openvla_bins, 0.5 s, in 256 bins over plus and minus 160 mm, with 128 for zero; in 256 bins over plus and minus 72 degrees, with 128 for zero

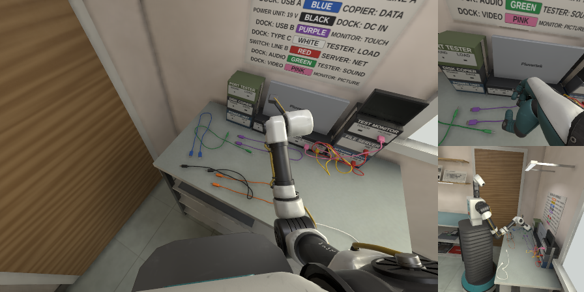R 218 -78 719, -36 30 88, 67 -57 47, 13, tips 17 27 107, 18 67 108, 6 44 74, -10 40 66, -21 39 59. Base. Head -6 51. Camera 1493, 0 -62 -78

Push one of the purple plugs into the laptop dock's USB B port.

89 139 216 128 101 95 36 128 128 128 128 128 128 128 128 128 128 128 128 128 128 128 128 128 128 128 128
